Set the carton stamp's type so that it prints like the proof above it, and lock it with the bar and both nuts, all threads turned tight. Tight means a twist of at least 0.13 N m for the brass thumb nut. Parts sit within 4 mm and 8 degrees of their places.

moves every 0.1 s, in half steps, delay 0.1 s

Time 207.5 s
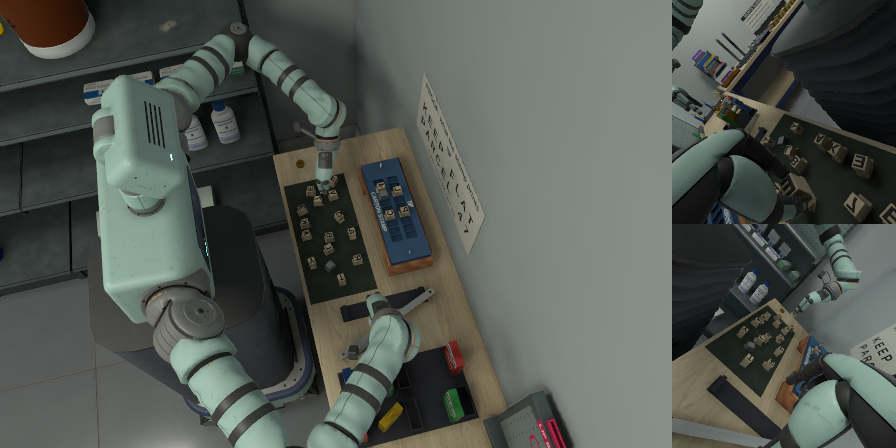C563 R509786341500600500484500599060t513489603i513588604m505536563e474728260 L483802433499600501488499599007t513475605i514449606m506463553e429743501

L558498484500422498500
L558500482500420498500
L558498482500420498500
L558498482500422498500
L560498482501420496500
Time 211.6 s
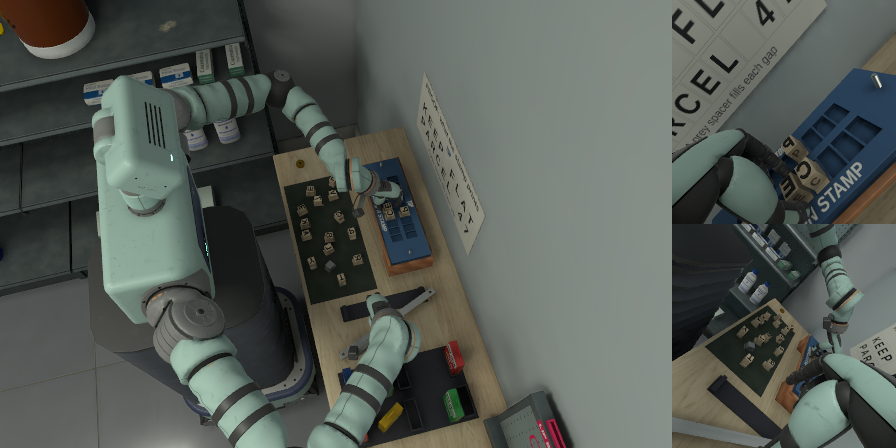C563 R509786340500600500484500599060t513489603i513588604m505536563e474728260 L521810423500600500403500475017t513481604i513440606m505463562e453757477

L496482501
L496472501
L495464497
L486470482
L475482467
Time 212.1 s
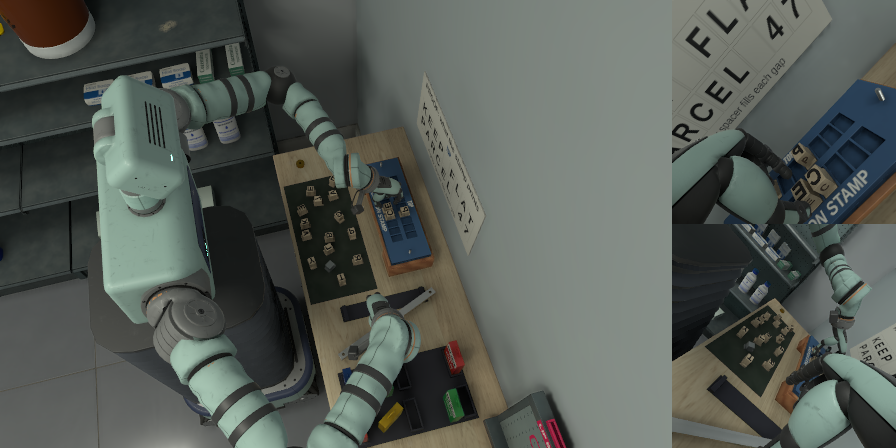C563 R509786341500600500484500599060t513489603i513588604m505536563e474728260 L519804421500600500403500475017t513481604i513440606m505463562e454755477

L462496445500502500500
L452508430
L444524420500502500500
L442538418
L450544430e507536448
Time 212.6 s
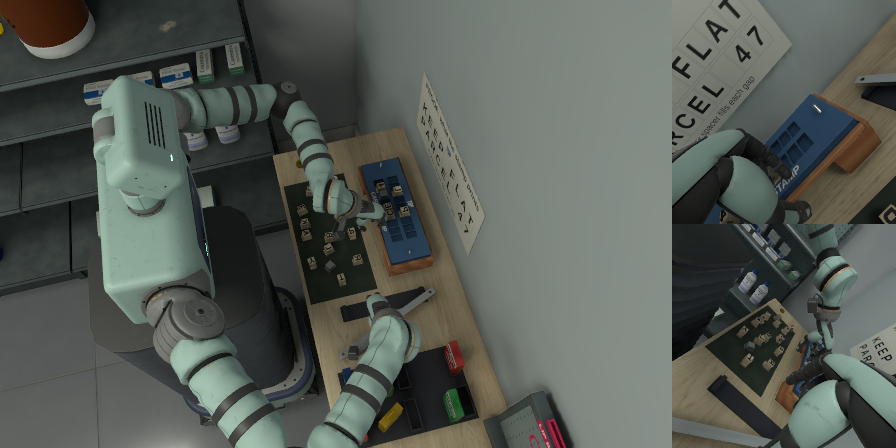C563 R509786340500600500484500599060t513489603i513588604m505536563e474728260 L507809402500600500403500476017t513481604i513440606m505463562e457762467

L460542445500502500500
L474532465
L484520482
hold
L496500501
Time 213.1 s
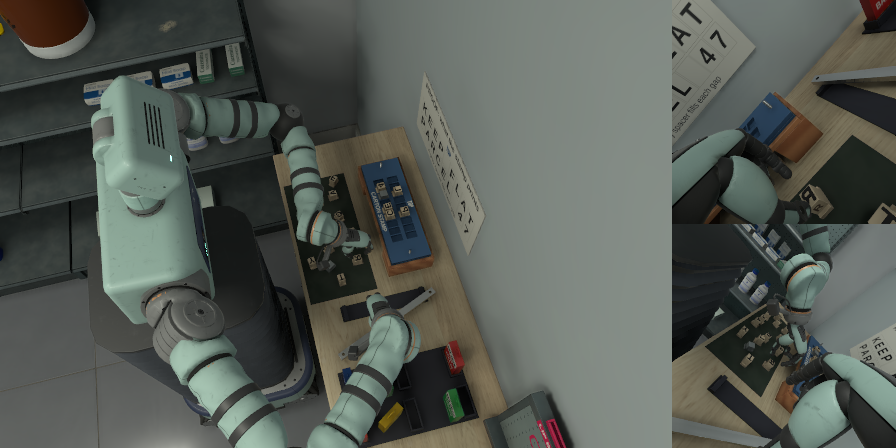C563 R509786340500600500484500599060t513489603i513588604m505536563e474728260 L501817393500600501403500477017t513481604i513440606m505463562e457768459

hold
hold
L498502501
L500506502500498500500
L500514502
L498522501500498500500
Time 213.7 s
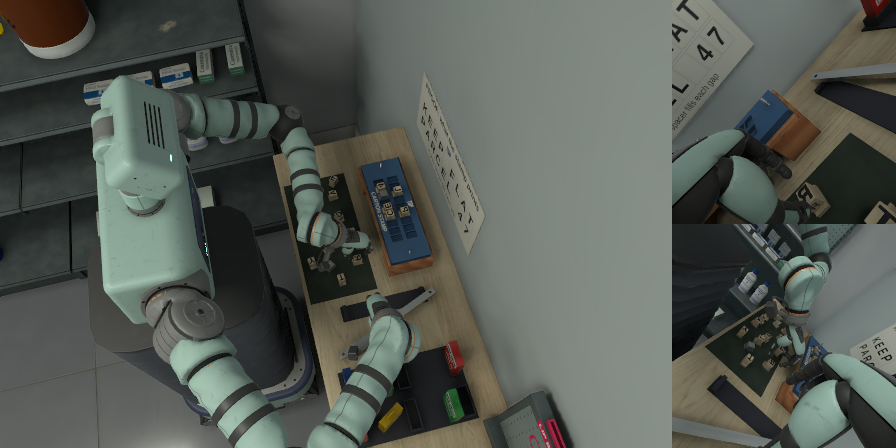C563 R509786340500600500484500599060t513489603i513588604m505536563e474728260 L501819393500600501403500476017t513481604i513440606m505463562e457769459

L496524501
L498522501498498500500t500497500i500504499
L498516501t500495500i500506499
L498510501
Lt500496500i500504500
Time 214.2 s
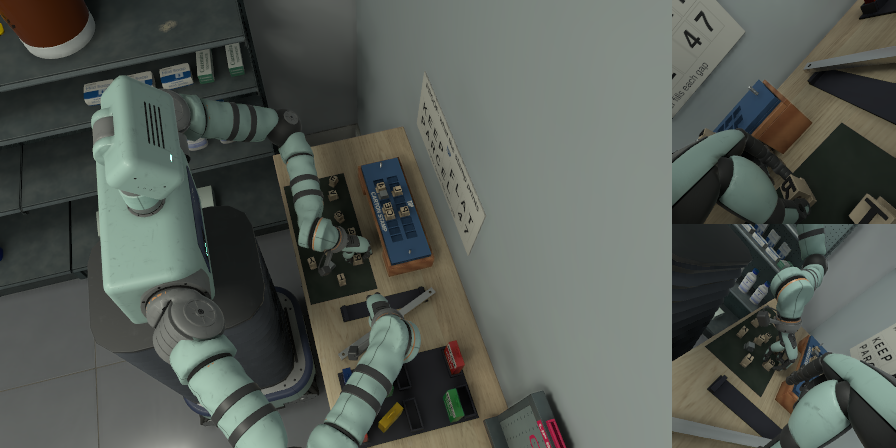C563 R509786340500600500484500599060t513489603i513588604m505536563e474728260 L501825393500600500403500475010t513477604i513445605m505463562e455771458

Lt500496500i500503500
Li500503500
Lt500499500i500501500
Lt500495498i500505498m500500499
Lt500491497i501509497m500500497
L498496501t500490497i501510497
L498488501m500500497
L498478501m500500497
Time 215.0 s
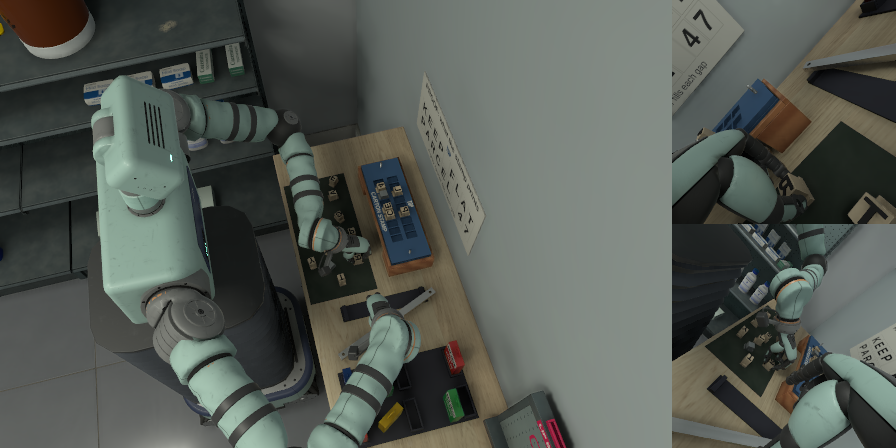C563 R510786340500600500484500599060t513489603i513588604m505536563e474728260 L501824393500600500403500475007t513474604i513448605m505463559e455771458

L500460502t501490497e511480505
L505442505m500500497
L518428519
L533424533
L554434549m500500498
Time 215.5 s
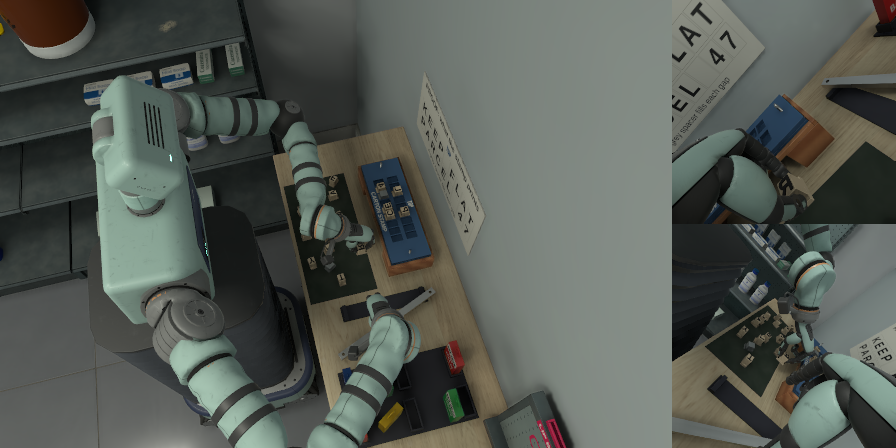C563 R509786340500600500484500599060t513489603i513588604m505536563e474728260 L505809397500600500403500475006t513474604i513447605m505463556e458763462

L567450560
L569470561500502500500
L561484554m500499498
L542492539e501482513
L525496525
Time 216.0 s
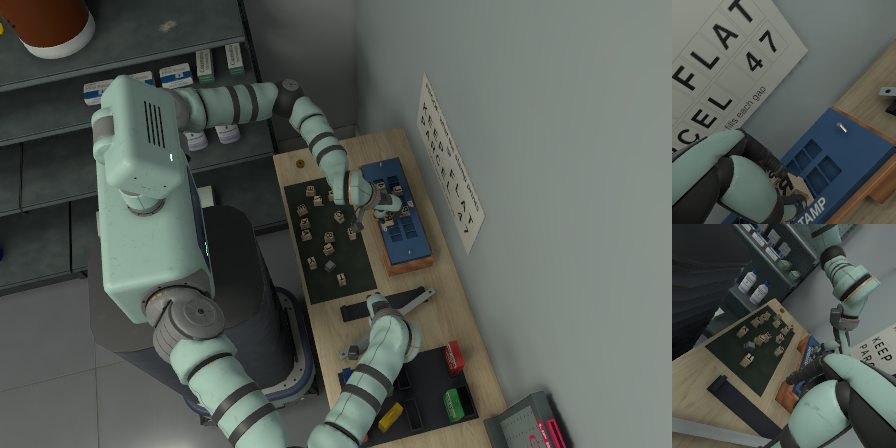C563 R510786341500600500484500599060t513489603i513588604m505536563e474728260 L522802411499600500403499476007t513474604i513447605m505462553e459755469

L509496513
L501496504500500498500
hold
hold
L496504501
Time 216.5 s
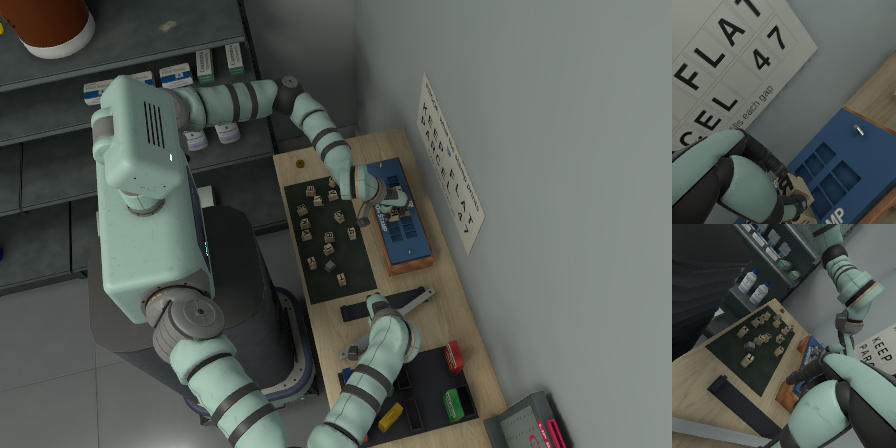C563 R509786340500600500484500599060t513489603i513588604m505536563e474728260 L524802412500600500403500476007t513474604i513447605m505462553e459755469

L494512499500498500500
L494520499
L496526501500498500500
L496524501
L496518501
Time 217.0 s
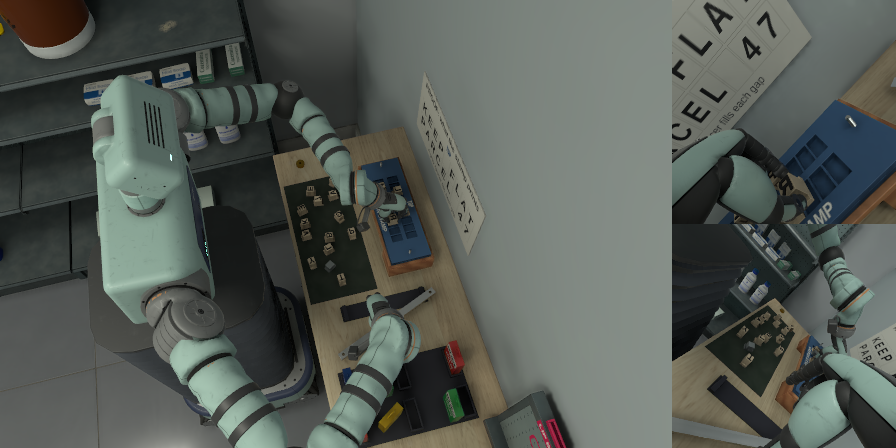C563 R510786340500600500484500599060t513489603i513588604m505536563e474728260 L523808412500600500403500475007t513474604i513447605m505462553e458758468

L498512501
L498508501
L498506501
Lt500494499i501507498
Lt500498499i500502499
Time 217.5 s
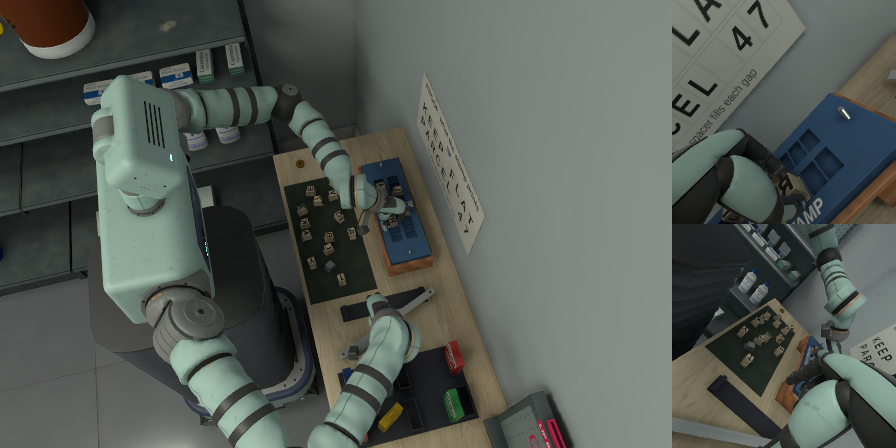C563 R509786340500600500484500599060t513489603i513588604m505536563e474728260 L523810412500600500403500475007t513474604i513447605m505462553e458759468

Lt500501500i500499500
Lt500501500i500498500
Lt500501500i500498500
Lt500502500i500498500
Lt500504500i500497500
Li500497500m500501501
Li500497500m500501505
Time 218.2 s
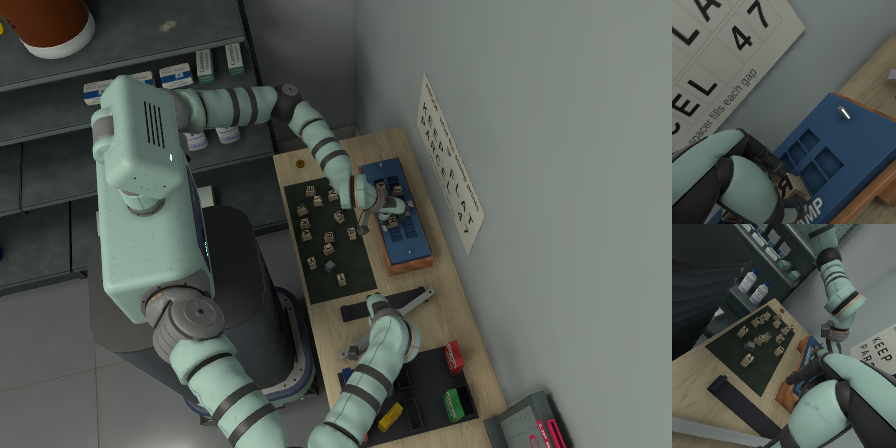C563 R510786340500600500484500599060t513489603i513588604m505536563e474728260 L523811412500600500403500475013t512478604i513443605m505462553e458760468

Lt500502500
Lm500500505
Lm500500505
hold
Lm500501503
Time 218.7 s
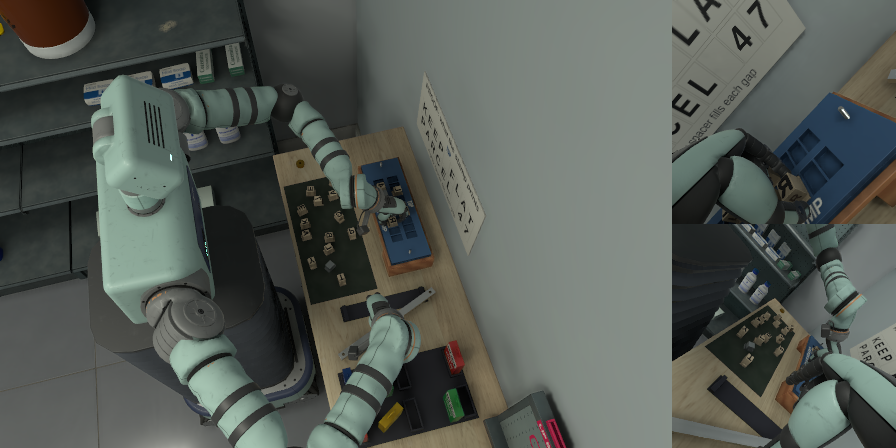C563 R509786340500600500484500599060t513489603i513588604m505536563e474728260 L523811412500600500403500475016t512480604i513441605m505463560e458760468

Lm500500502
hold
L498490501
L498482501
L496470501
L496464501500504500500
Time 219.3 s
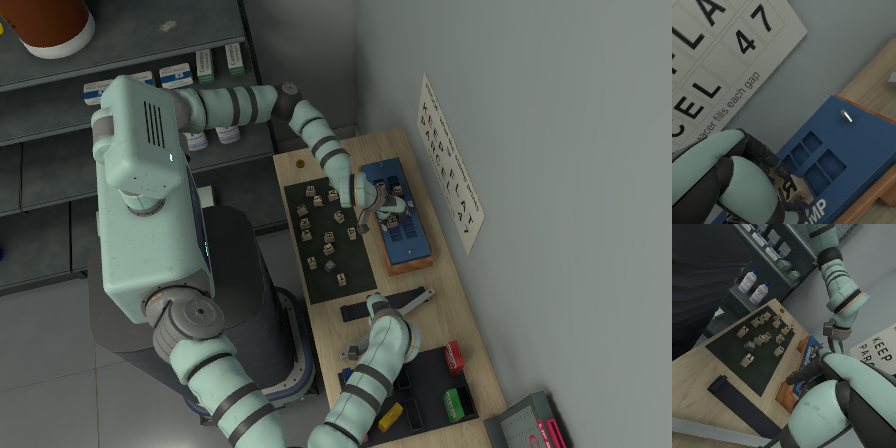C563 R510786340500600500484500599060t513489603i513588604m505536563e474728260 L523807412500600500403500475016t512480604i513441605m505463562e458758468

L489470501500516500500
L481478501500530500500
L471488501500546500500
L463494501500562500500
L456498503500572500500e468480554
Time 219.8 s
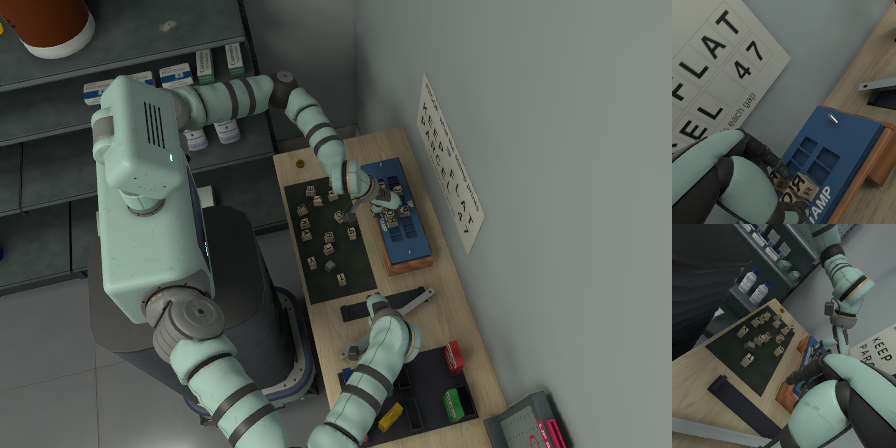C563 R509786340500600500484500599060t513489603i513588604m505536563e474728260 L517803412500600501400500510016t512480604i513441605m505463562e454755477

L454502503500576502500
L452510500500578502500
L452520500498580501500
L452534502498580501500
L456544503498576501500
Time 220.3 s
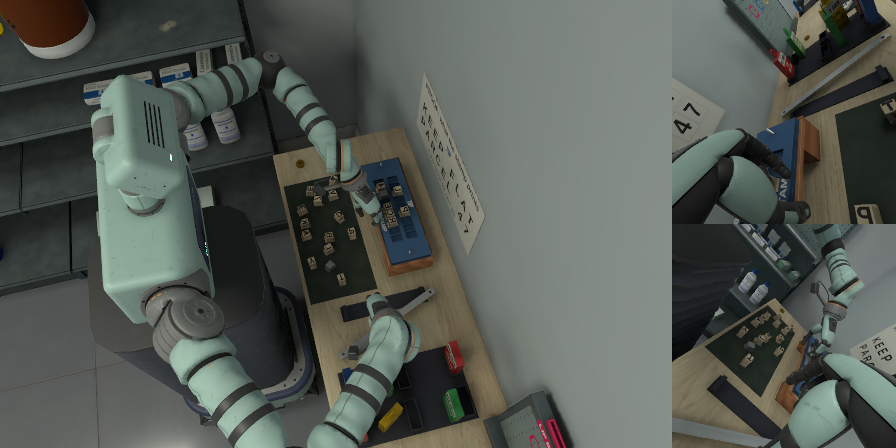C563 R509786340500600500484500599060t513489603i513588604m505536563e474728260 L505808412500600501433500574016t512480604i513441605m505463562e447750487

L460544502500568502500
L467538500500558500500
L475522500498540500500
L484510500498524500500
L492502500500512500500
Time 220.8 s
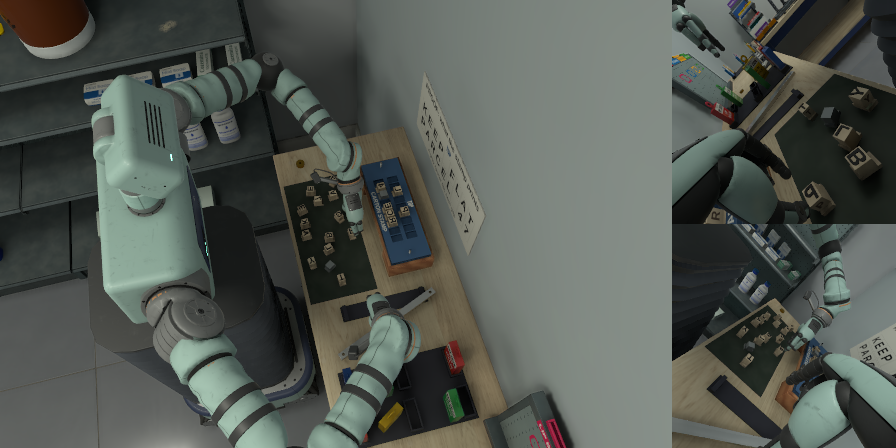C563 R510786341500600500484500599060t513489603i513588604m505536563e474728260 L498817412500600500473500596016t512480604i513441605m505463562e446753487

hold
hold
L498502500
L496506501
L496514501
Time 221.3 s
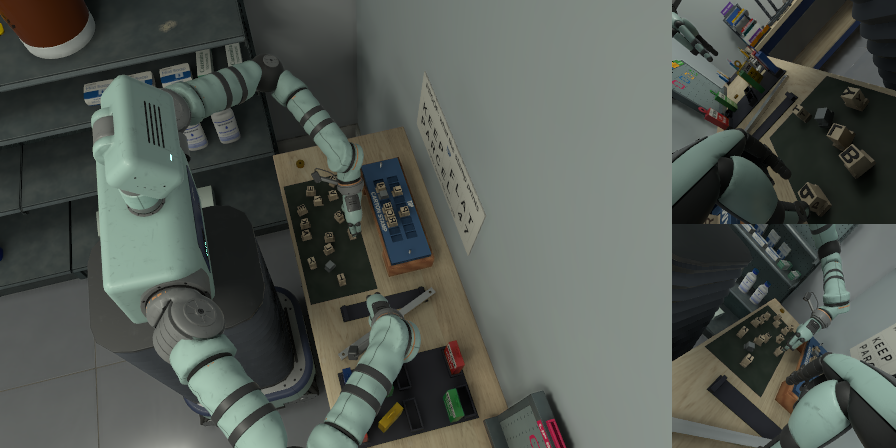C563 R510786340500600500484500599060t513489603i513588604m505536563e474728260 L497818412500600500475500597016t512480604i513441605m505463562e446754486

L496522499
L498526500500498500500
L498524501t500498500i500502500
L498516501t500496500i500504500
L498508501
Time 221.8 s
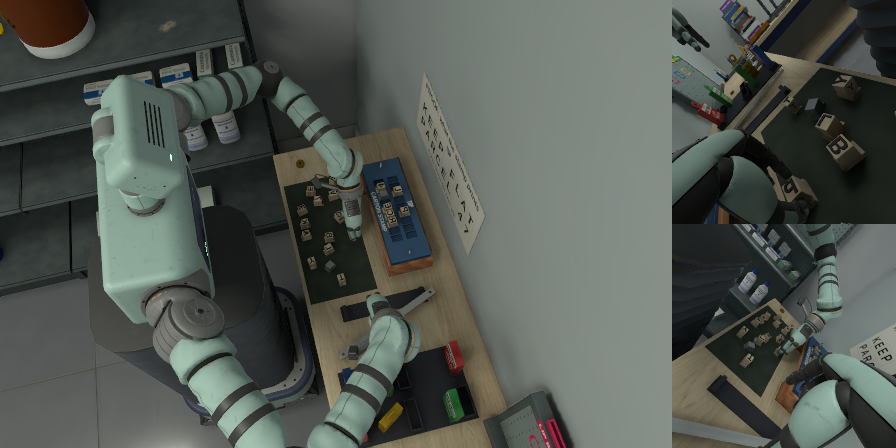C563 R509786341500600500484500599060t513489603i513588604m505536563e474728260 L497824412500600500474500597014t512479604i513442605m505463562e445758485

L498502500t500496500i500504500
Lt500497500i500504500
Lt500497500i500504500
Lt500497500i500504500
Lt500499500i500502500
Lt501495498i501506498m500500499
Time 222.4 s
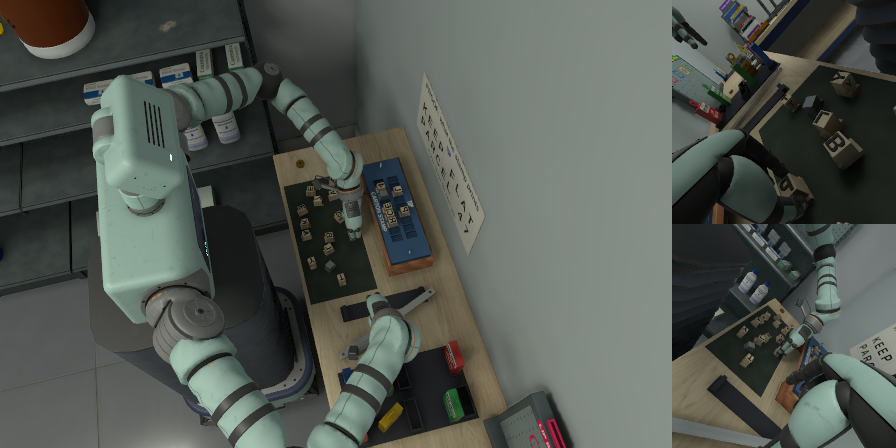C563 R509786340500600500484500599060t513489603i513588604m505536563e474728260 L497825412500600500474500597008t512475604i513446606m505463562e445759485

L498496501t501491497i502509497m500500497
L498490501t501490497i502509497
L498480501t501490497i501509497m500500497
L498464500m500500497
L500448498500496500500
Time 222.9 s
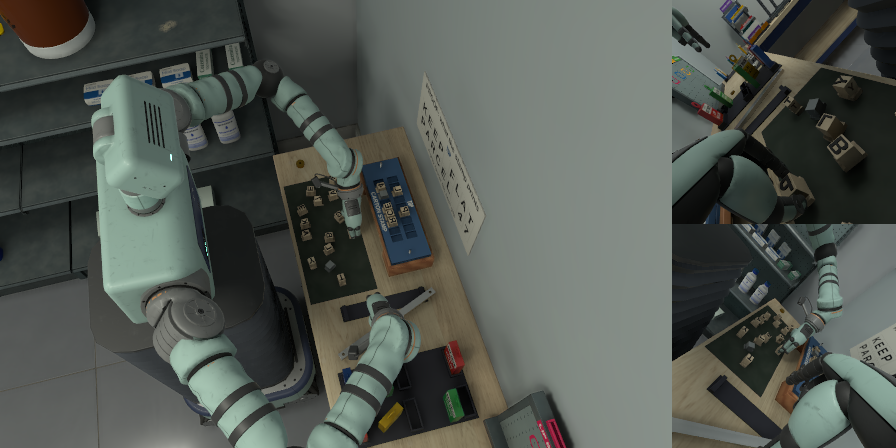C563 R509786341500600500484500599060t513489603i513588604m505536563e474728260 L497822412500600500474500596007t513474604i513448605m505463559e445757485

L509432498500486500500m500500497
L516426494500472500500
L527434490500454500500
L536448486500440500500m500500498
L543466484500430500500
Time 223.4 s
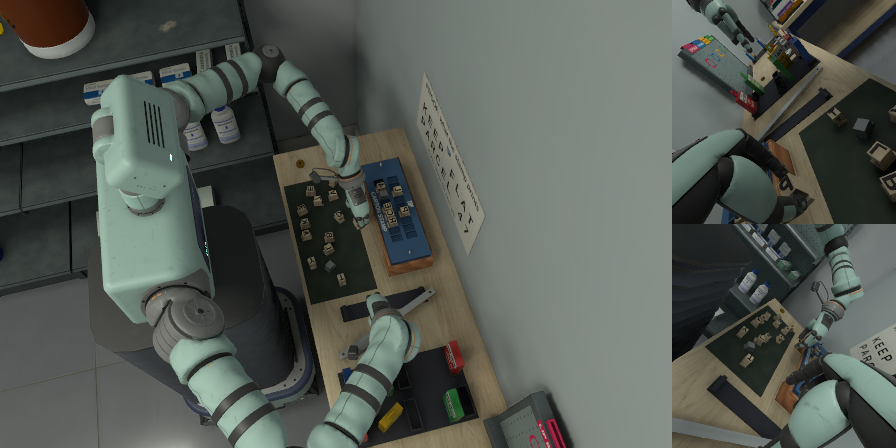C563 R509786341500600500484500599060t513489603i513588604m505536563e474728260 L504804410500600501443499582006t513474604i513448605m506463555e449746487

L546480483500424500500
L548490483500420500500m500499498
L550496482500420498500
L548496481500422498500
L546498483500424498500
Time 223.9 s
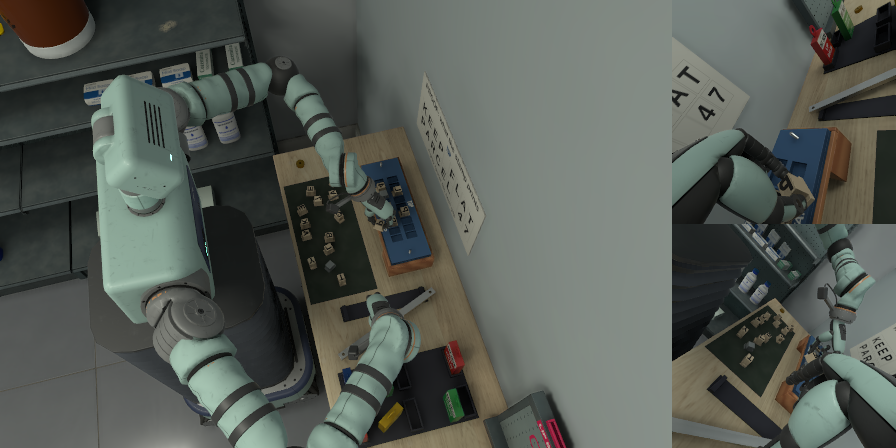C563 R510786340500600500484500599060t513489603i513588604m505536563e474728260 L517802405499600500403499523007t513474604i513448605m506462553e458749475

L541498485500432498500
L532498489500442498500
L520500493500460498500
L511498497500476500500
L504498499500488500500
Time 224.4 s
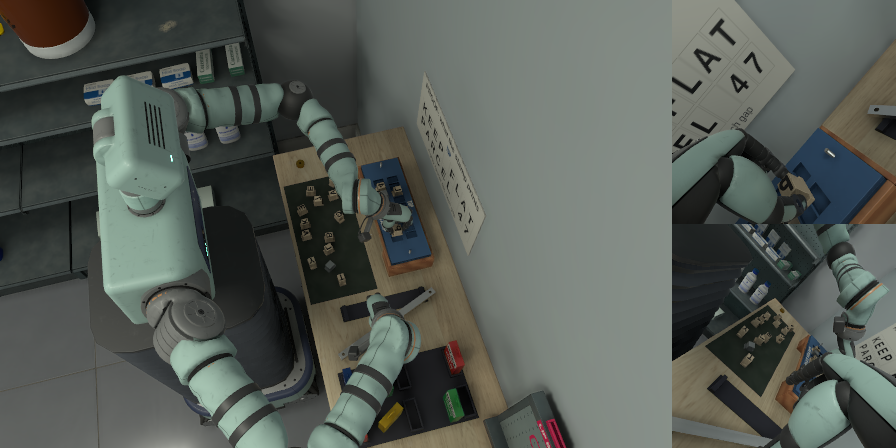C563 R510786340500600500484500599060t513489603i513588604m505536563e474728260 L526802402500600500402500479007t513474604i513448605m506462553e464751463

hold
hold
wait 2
L496502501
L496510501
L495520503
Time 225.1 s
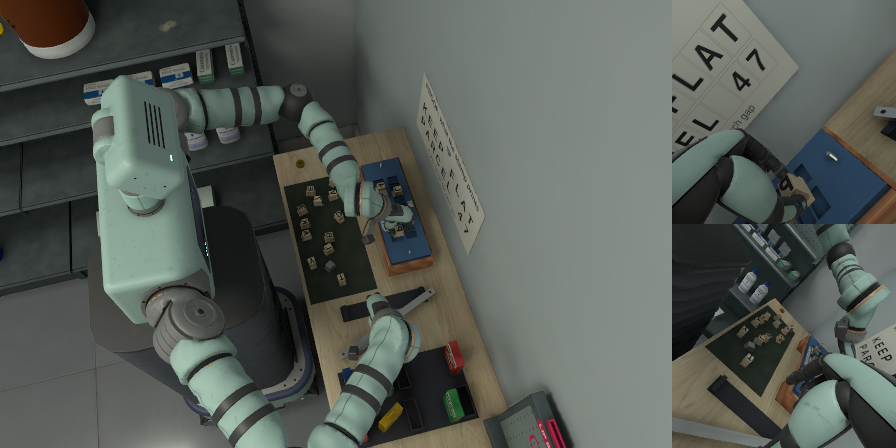C563 R510786340500600500484500599060t513489603i513588604m505536563e474728260 L526803402500600500403500476007t513474604i513448605m506462553e465752460

L495526503
L496522501
L498518501
L498512501
L498506501
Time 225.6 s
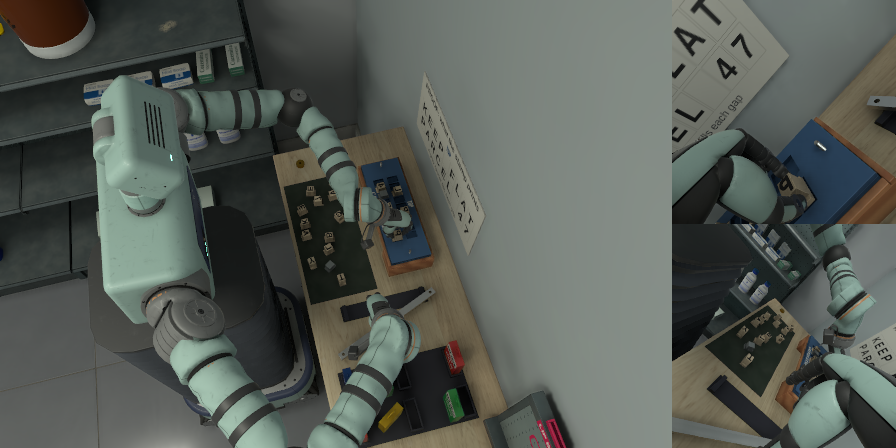C563 R510786340500600500484500599060t513489603i513588604m505536563e474728260 L526809402500600500403500476007t513474604i513448605m506462553e464755460

L498502501
L498502501t500493499i501507498
Lt500498499i500503499
Lt500501500i500499500
Lt500501500i500498500
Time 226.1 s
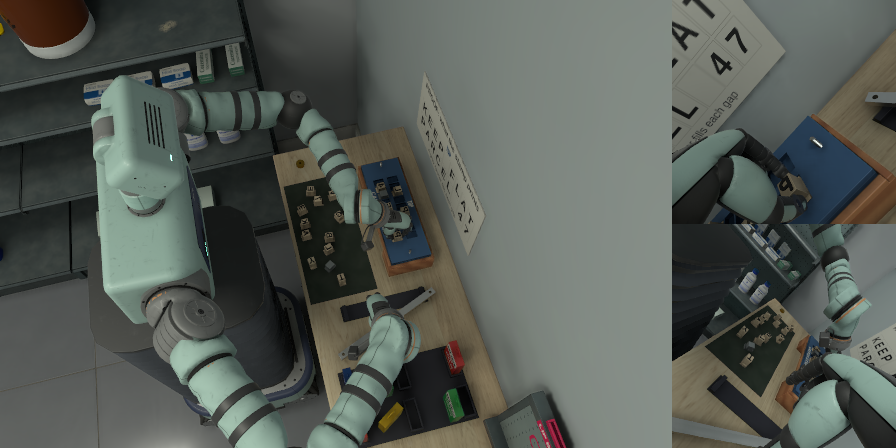C563 R509786340500600500484500599060t513489603i513588604m505536563e474728260 L526810402500600500403500476008t513475604i513447605m506462553e463756460

Lt500502500i500498500
L498496501t500502500i500498500
Lt500503500i500497500
Li500496500m500501502
Lt500502500m500500505
Lt500502500m500500506
Lm500500505
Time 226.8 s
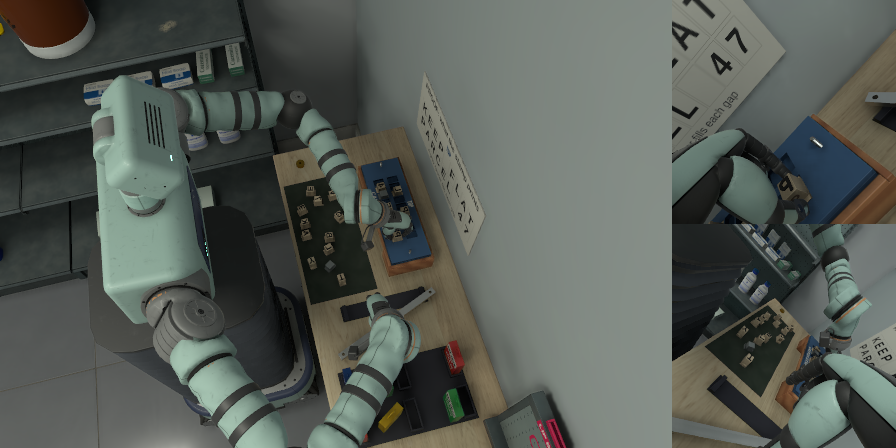C563 R509786340500600500484500599060t513489603i513588604m505536563e474728260 L526810402500600500403500476014t512479604i513441605m506463555e463756460

Li500499500m500500504
Lm500501503
Lm500501503
Lm500500502
Lm500500501
L498490501
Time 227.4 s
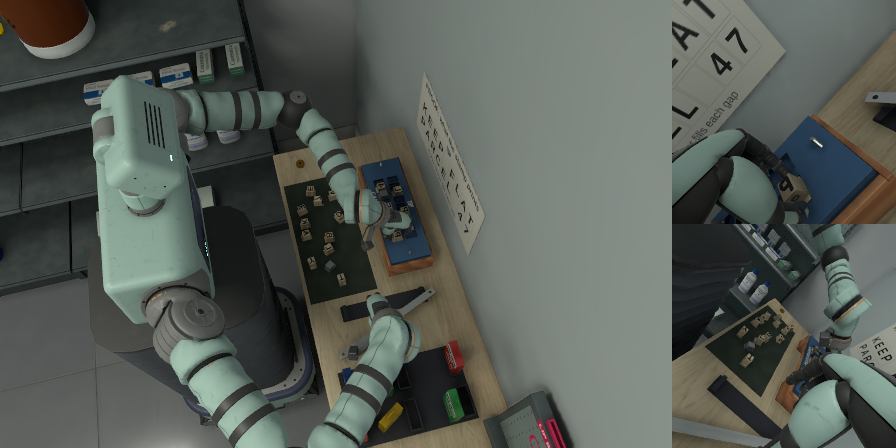C563 R510786340500600500484500599060t513489603i513588604m505536563e474728260 L526810402500600500403500476016t512480604i513440605m506463562e463756460

L498482501
L496472501
L491464502
L478470505
L461480507500498500500
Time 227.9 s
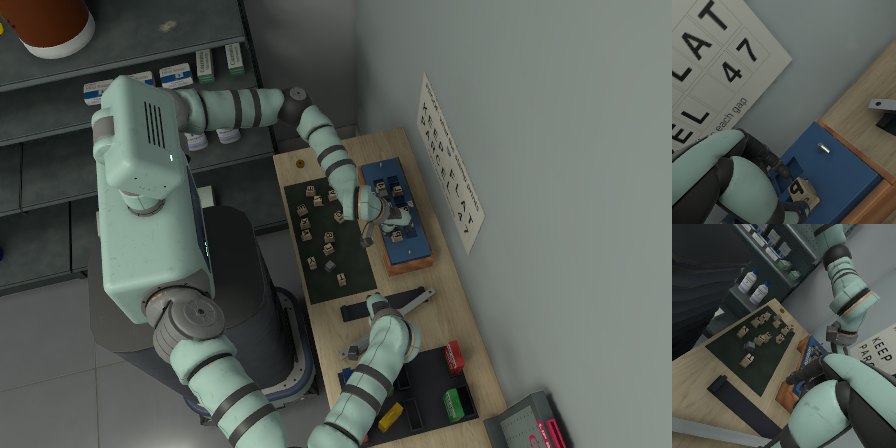C563 R510786340500600500484500599060t513489603i513588604m505536563e474728260 L525805402500600500403500476016t512480604i513440605m506463562e464753461

L437488511
L416494514
L403498517500498500500
L399502518e477506535
L397512517501496502500
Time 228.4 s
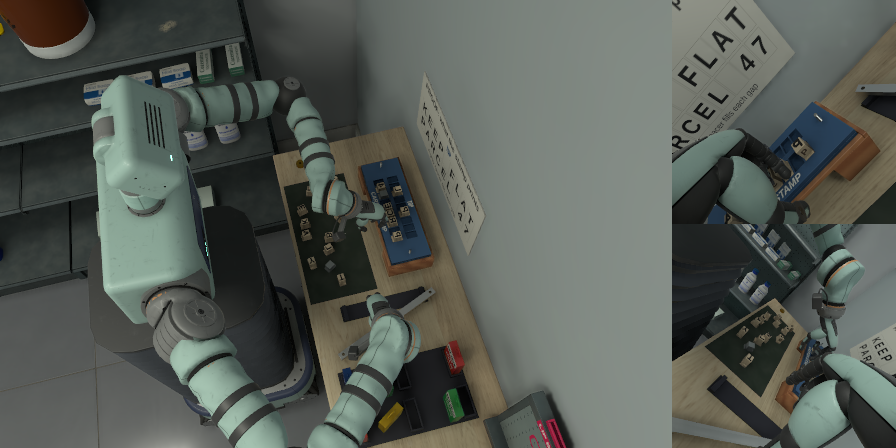C563 R509786340500600500484500599060t513489603i513588604m505536563e474728260 L505803405501600500403501475016t512480604i513440605m506463562e458755472

L395522517
L395536517
L399546518500498502500
L409544516
L422536514502498500500e469534509
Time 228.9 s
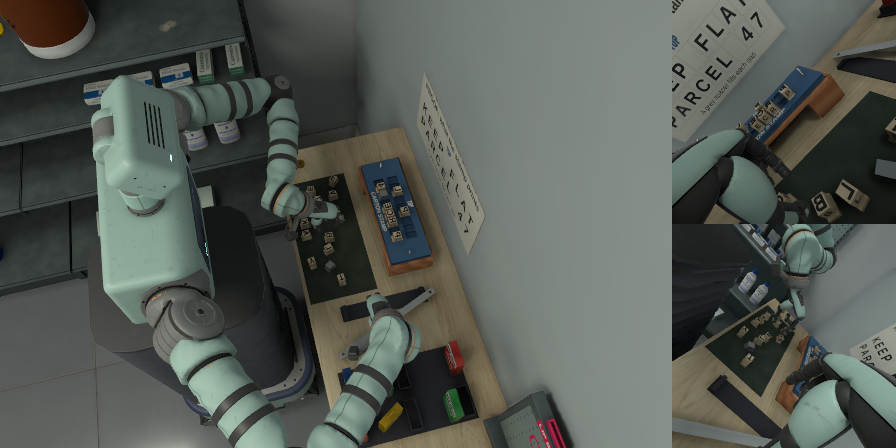C563 R509786340500600500484500599060t513489603i513588604m505536563e474728260 L477812410500600500404500473016t512480604i513440605m506463562e448765478

L447522507
L468510504500498502500
L485504502
hold
L498498501
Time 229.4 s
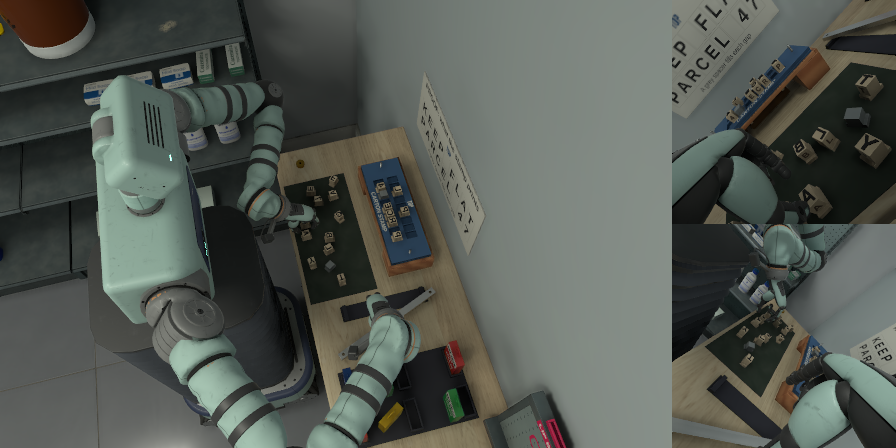C563 R509786340500600500484500599060t513489603i513588604m505536563e474728260 L467817411500600500404500471016t512480604i513440605m506463562e444768479

hold
hold
L498502501
L498506501
L496514501500502500500
L496522499
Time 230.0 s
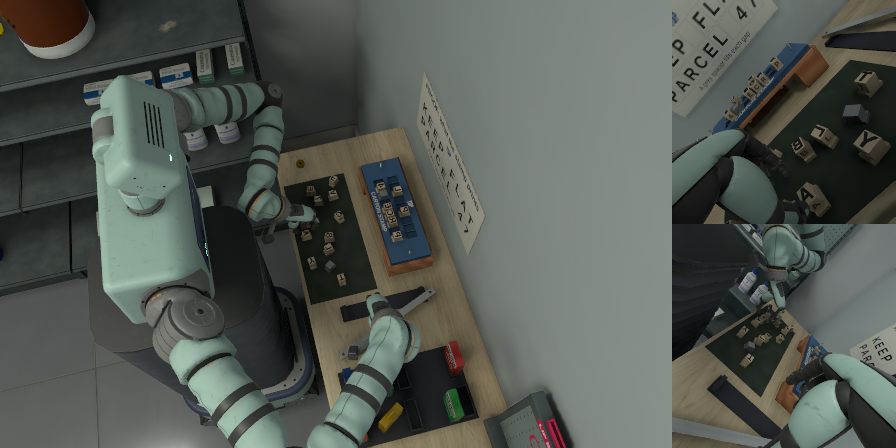C563 R509786340500600500484500599060t513489603i513588604m505536563e474728260 L467819411500600500404500472016t512480604i513440605m506463562e443769479

L498524500
L498524501t500499500i500502500
L498518501t500497500i500504500
L498510501
Lt500497500i500504500
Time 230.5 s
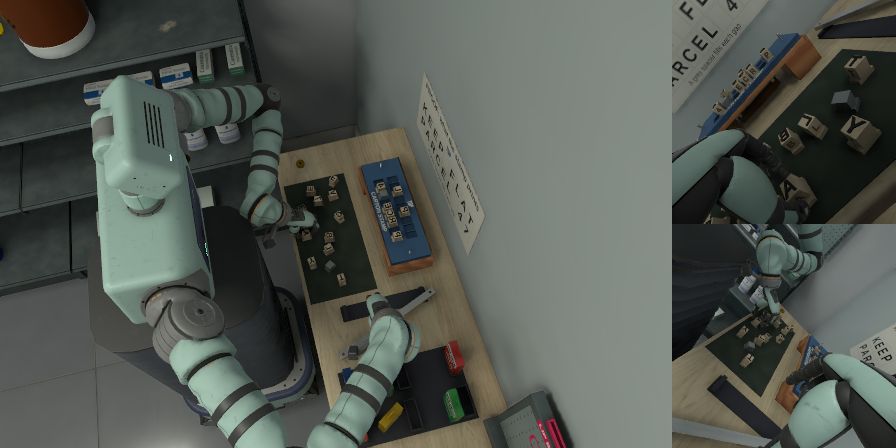C563 R509786340500600500484500599060t513489603i513588604m505536563e474728260 L467825411500600500404500472012t512478604i513443605m506463562e442771479

Lt500497500i500504500
Li500504500
Lt500497500i500504500
Lt500502500i500501500
Lt501498500i501503499
L498496500t501493499i501507498m500500498
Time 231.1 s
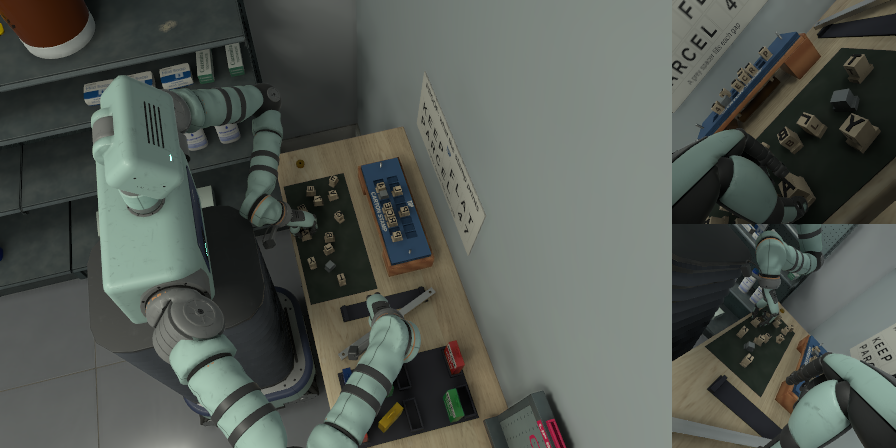C563 R509786340500600500484500599060t513489603i513588604m505536563e474728260 L467825411500600500404500472009t512477604i513447605m506463562e442771479

L498488500t501489497i501509497m500500497e506492500
L498478501e508490500
L501460502t501490497i502510497m500500497e509486504
L507442504e511478507
L522428512m500500497e517460513
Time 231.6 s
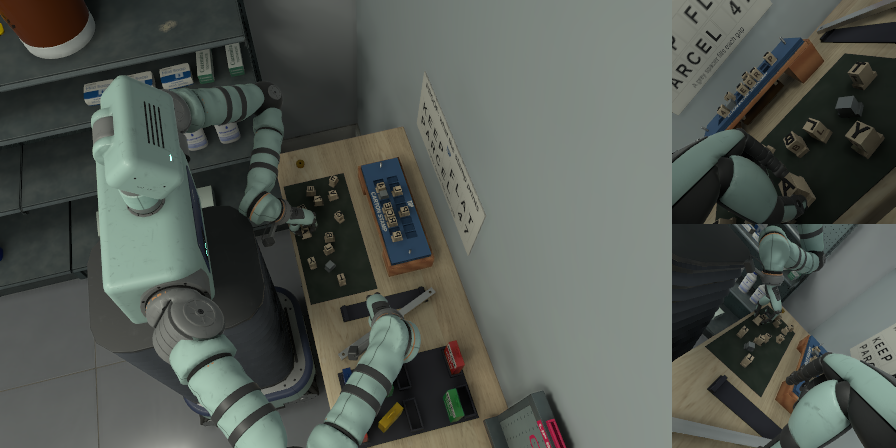C563 R509786340500600500484500599060t513489603i513588604m505536563e474728260 L467820411500600500404500472007t513475604i513448605m506463559e444769479

L540424522i501510497e521442522
L562436532500502500500
L582450541m500500498
L593470548500502498500
L595486549500502498500
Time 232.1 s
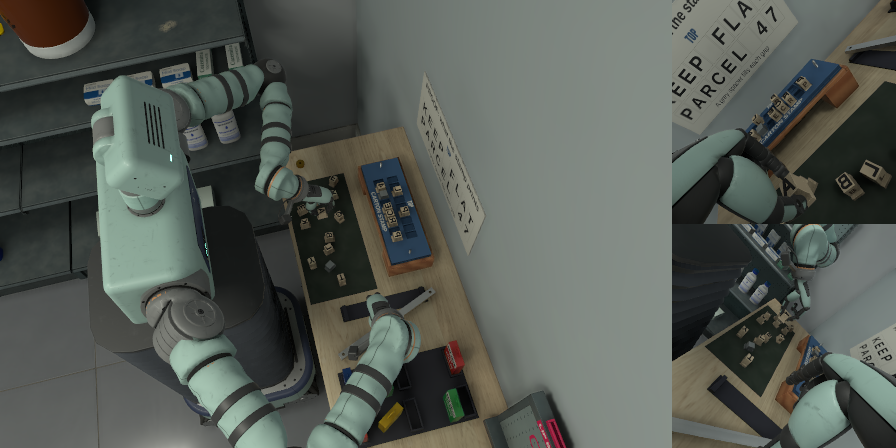C563 R510786340500600500484500599060t513489603i513588604m505536563e474728260 L484802419499600500404499473007t513475604i513448605m506463555e446752487

L595494549m500500498
L597496549500502498500
L597498549
L595498549500502498500e512486495
L586498544e515488491
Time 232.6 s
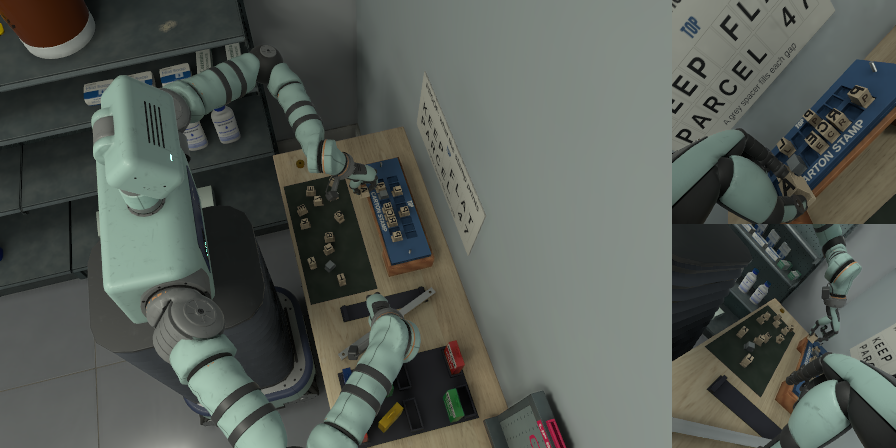C563 R509786341500600500484500599060t513489603i513588604m505536563e474728260 L511802432499600500403499475007t513475604i513448605m506463553e447747488

L571498538500502498500e513494489
L549500527
L529498516
L510500509
hold
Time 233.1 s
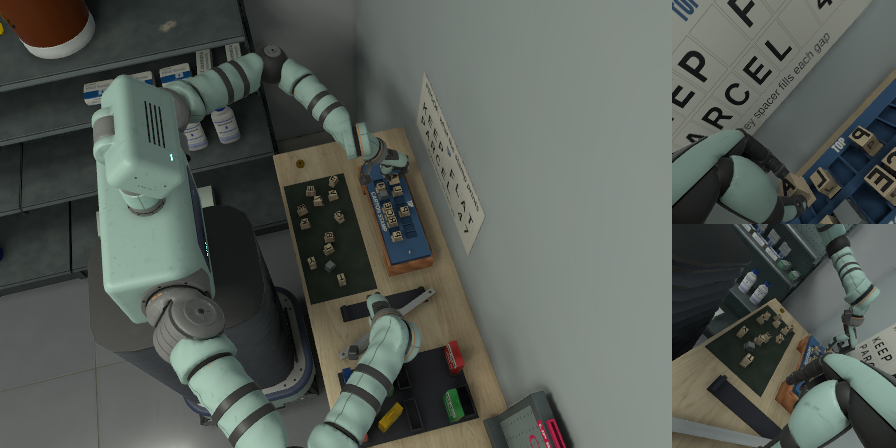C563 R509786341500600500484500599060t513489603i513588604m505536563e474728260 L526801440500600501403500476007t513475604i513448605m506463553e450746486

L498498501
L498498500
hold
L496504499
L496510499
L498518501
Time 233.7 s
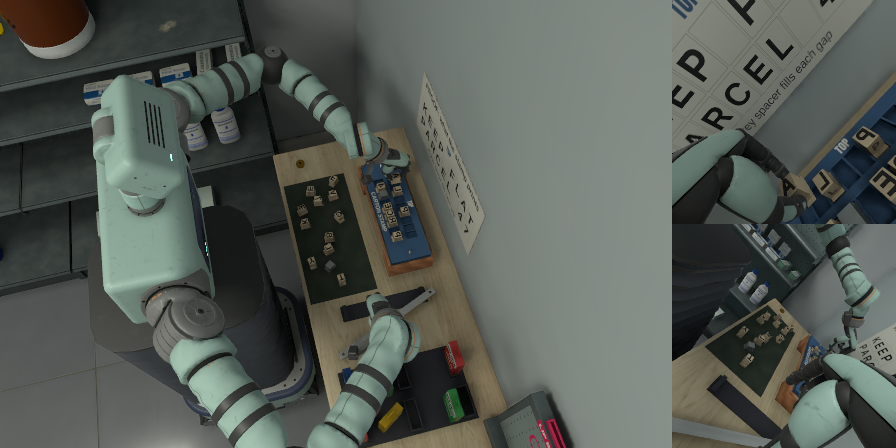C563 R509786340500600500484500599060t513489603i513588604m505536563e474728260 L526802440500600501403500476007t513475604i513448605m506463553e450747486

L498526501
L498524501
L498518500
L498512500
L498508501
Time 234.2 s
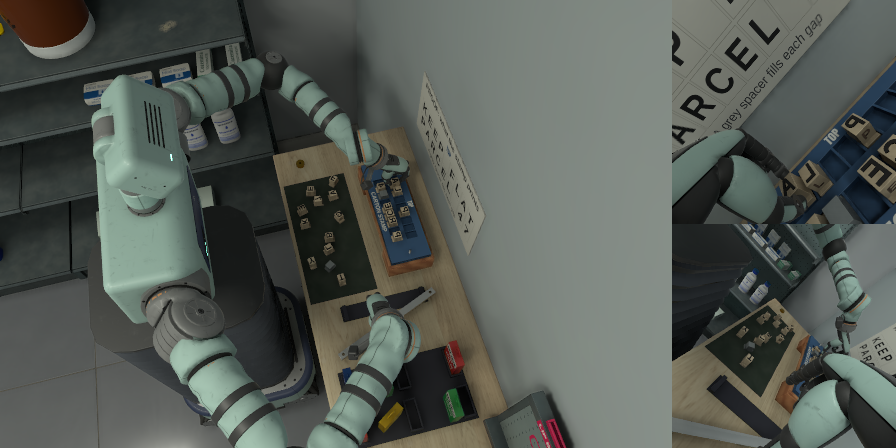C563 R509786341500600500484500599060t513489603i513588604m505536563e474728260 L526809440500600501403500476007t513475604i513448605m506463553e449751485

hold
L498502500t500493498i501507498m500499500
L498500500t500498499i500502499m500499500
L500496502t500501500i500499500m500501500
Lt500501500i500499500m500501500
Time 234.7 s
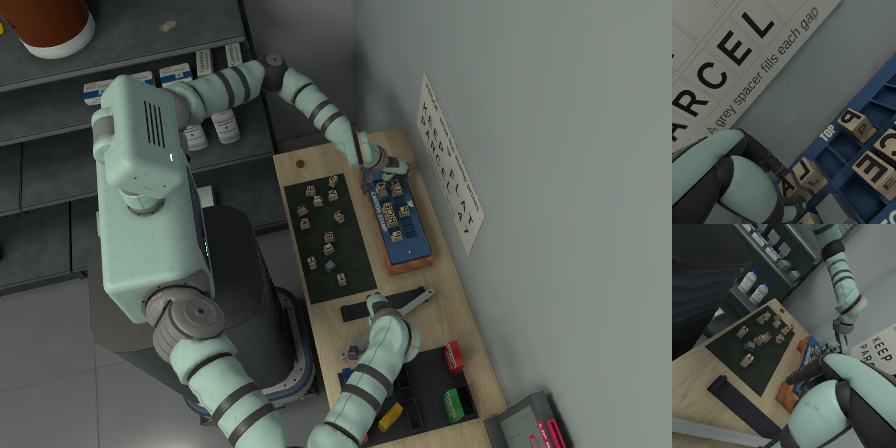C563 R509786341500600500484500599060t513489603i513588604m505536563e474728260 L526810440500600501403500476008t512475604i513447605m506462553e449751484

Lt500502500i500498500
Lt500502500i500498500
hold
Li500498500m500500501
L498490500i500498500m500500505
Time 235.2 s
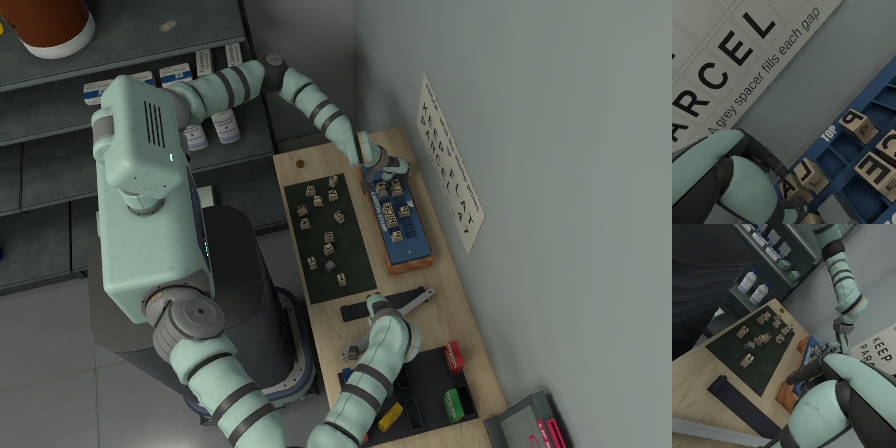C563 R509786340500600500484500599060t513489603i513588604m505536563e474728260 L527810440500600501403500476011t512478604i513445605m506463553e449751484

L496482499i500498500m499500506
L496470499498502500500m499499506
L494464499500506500500t500503500i500497500m500500505
L488470489500518500500
L479482478500532500500m500500502
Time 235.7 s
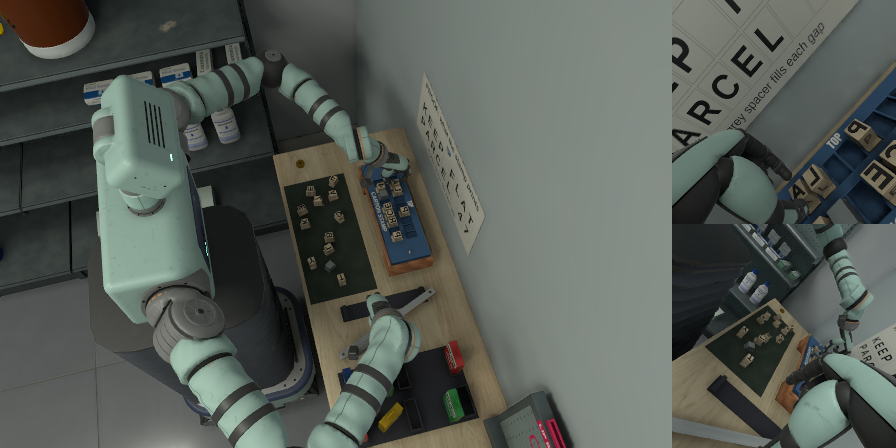C563 R509786340500600500484500599060t513489603i513588604m505536563e474728260 L526804439500600501402500480014t512479604i513441605m505463561e449748486

L468490465500550500500m500500501
L457496456500566500500
L453498449500576502500
L452498447498580501500e495480511
L451498447498580500500
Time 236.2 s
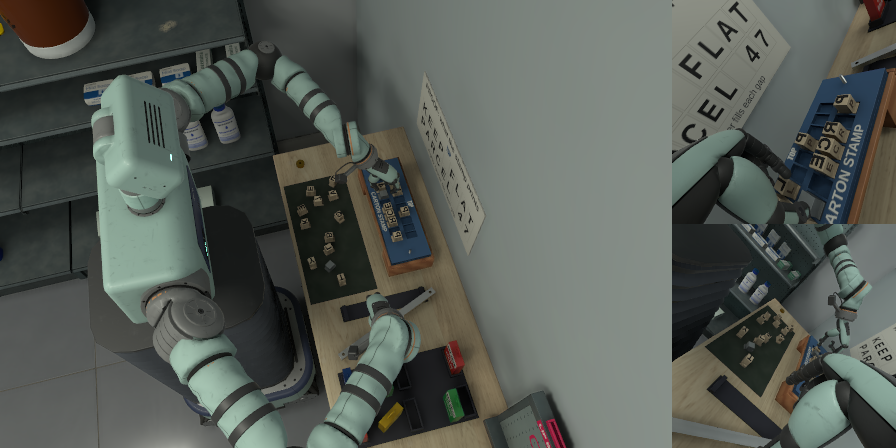C563 R509786341500600500484500599060t513489603i513588604m505536563e474728260 L516803428500600501407500536016t512481604i513440605m506464562e445745491

L450498444500580502500
L450496444500580502500
L450496444498582501500
L450498444498582501500
L450500444500580502500
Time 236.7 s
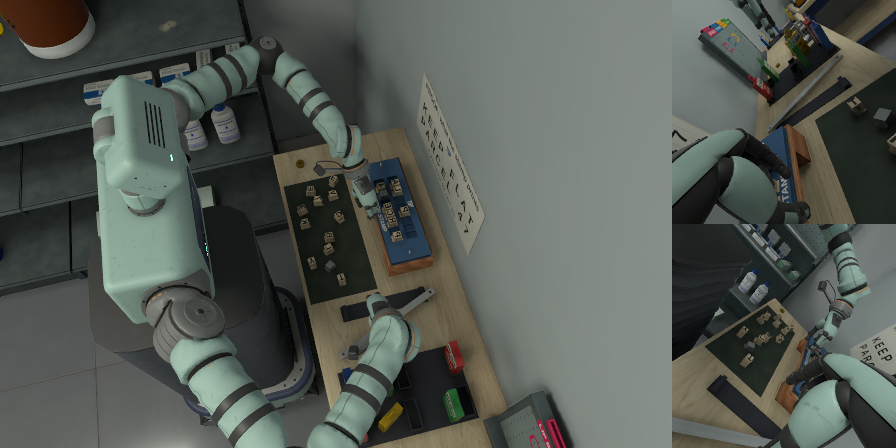C563 R509786341500600500484500599060t513489603i513588604m505536563e474728260 L503803413500600501457500590016t512481604i513440605m506464562e449743488

L451508442500580502500
L451518442498582501500
L450532444498582500500
L452542447500578500500
L456544452500570500500
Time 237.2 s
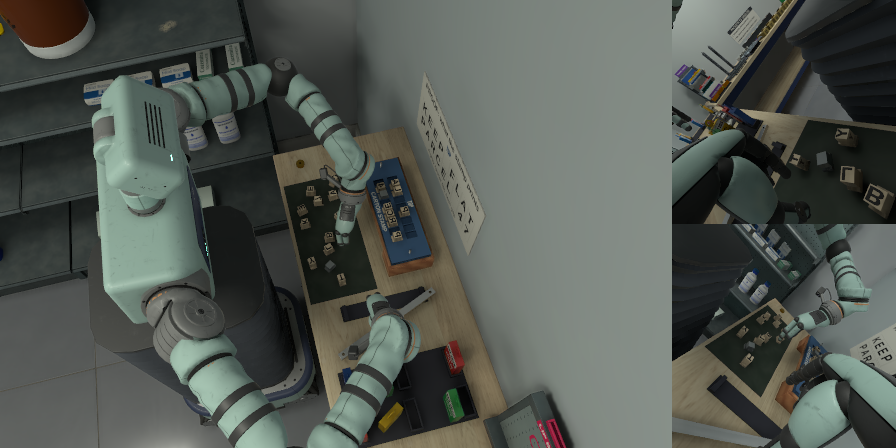C563 R510786340500600500484500599060t513489603i513588604m505536563e474728260 L491808399500600500525500597016t512481604i513440605m506464562e456750477

L463538460500560500500
L474524473500542500500
L483510485500524498500
L489502495500512498500
hold
